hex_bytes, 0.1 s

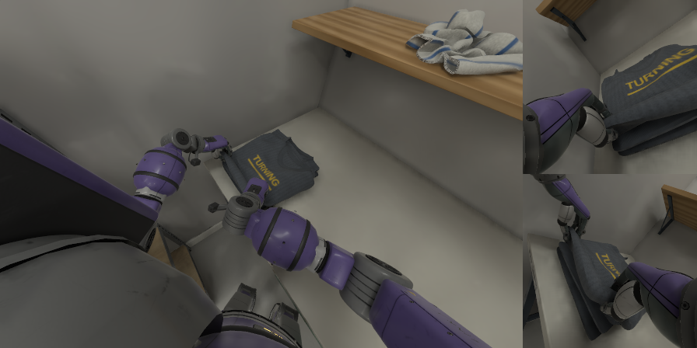R -21 552 296, 6 98 19, 30 -20 93, 4, tips 19 39 124, 19 60 125, 5 56 125, -13 50 121. L -148 551 478, 15 98 13, -73 20 -65, 3, tips 16 -38 124, 22 -57 125, 4 -55 126, -13 -51 122. Base. Head 23 54. Camera 1423, 0 81 58, 100 0 0

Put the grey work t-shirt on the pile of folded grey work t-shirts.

800800800800800800FFF7EF7B383C80982A81C80381D81A806812808800800800800800800FFF800800800800800800800800800800800800800800800800800
